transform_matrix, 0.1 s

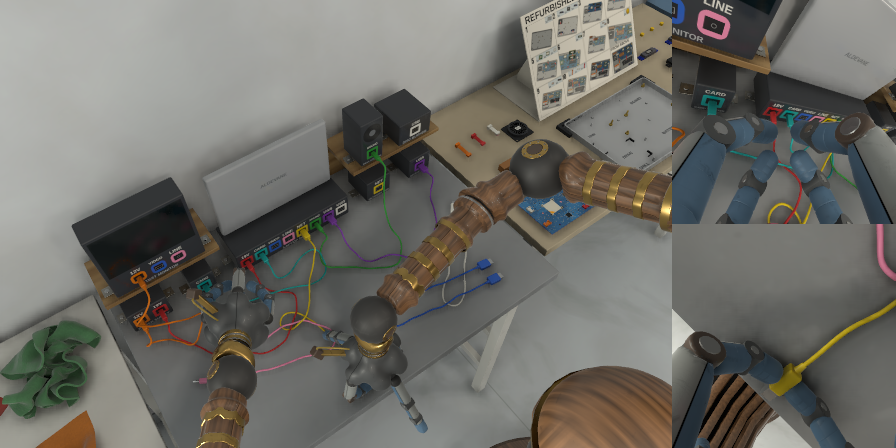R 470 235 -1, 0 0 -100, 16 -99 0, 10, tips 0 -15 161, 142 0 161, 0 15 161, -136 0 166. L 747 377 149, 81 -40 -43, 29 -36 88, 25, tips 0 23 179, 22 0 179, 0 -22 179, -22 0 179. Base. Camera 87 520 1184, 52 -31 -80, -56 -83 -5
right matrix: 0.987 0.159 0.003 0.470 0.159 -0.987 -0.004 0.235 0.002 0.004 -1.000 -0.001; gripper: 0.010; thumb: 0.000 -0.015 0.161; index: 0.142 0.000 0.161; middle: 0.000 0.015 0.161; ring: -0.136 0.000 0.166
left matrix: 0.509 0.294 0.809 0.747 0.843 -0.363 -0.398 0.377 0.176 0.884 -0.433 0.149; gripper: 0.025; thumb: 0.000 0.023 0.179; index: 0.022 0.000 0.179; middle: 0.000 -0.022 0.179; ring: -0.022 0.000 0.179
base: 0.000 0.000 0.000

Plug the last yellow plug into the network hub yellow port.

right matrix: 0.987 0.159 0.001 0.469 0.159 -0.987 -0.004 0.235 0.000 0.004 -1.000 -0.001; gripper: 0.000; thumb: 0.000 -0.011 0.159; index: 0.134 0.000 0.167; middle: 0.000 0.008 0.157; ring: -0.131 0.000 0.170
left matrix: 0.509 0.295 0.809 0.747 0.843 -0.363 -0.398 0.377 0.176 0.884 -0.433 0.150; ring: -0.023 0.000 0.179
